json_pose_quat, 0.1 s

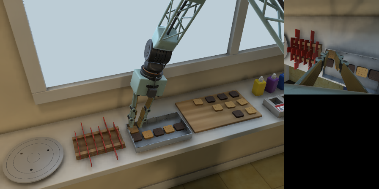R 717 391 54, 0 28 -96, -1 -96 -28, 28. Camera -145 655 873, 76 -26 -60, -33 -94 -1
{"arm": {"position": [0.717, 0.391, 0.054], "rotation": [0.141, -0.990, 0.004, -0.001], "gripper": 0.028}}

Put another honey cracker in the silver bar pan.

{"arm": {"position": [0.721, 0.374, 0.074], "rotation": [0.136, -0.991, 0.004, 0.000], "gripper": 0.051}}
